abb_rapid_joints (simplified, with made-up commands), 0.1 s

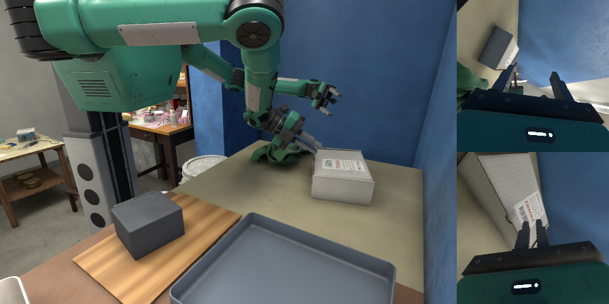R joints 93 -7 -129 96 -150 82 -131, 601 100 123, 87 -1 -50, 49 -16 86, 13. L joints 34 57 -33 69 144 -66 15, 666 418 196, 40 -90 -17, 33 -3 94, 70. Torso joints 698. Base. Camera 571 -653 396, -29 88 -37, 95 30 -3
T_ROB_R: MoveAbsJ [92.6,-7.5,-128.8,96.2,-150.1,81.5,-130.8], v10, fine, tool0;
T_ROB_R: g_MoveTo 13.0;
T_ROB_L: MoveAbsJ [33.7,56.7,-33.3,68.9,144.4,-66.3,15.5], v10, fine, tool0;
T_ROB_L: g_MoveTo 70.2;
Set_torso [697.7];
Set_base [0.0,0.0,0.0];

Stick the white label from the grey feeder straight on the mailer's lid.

T_ROB_R: MoveAbsJ [92.4,-1.7,-119.9,89.3,-135.9,69.7,-139.2], v400, fine, tool0;
T_ROB_L: MoveAbsJ [33.7,56.6,-33.4,68.8,144.4,-66.4,15.5], v10, fine, tool0;
Set_base [0.1,0.0,0.0];
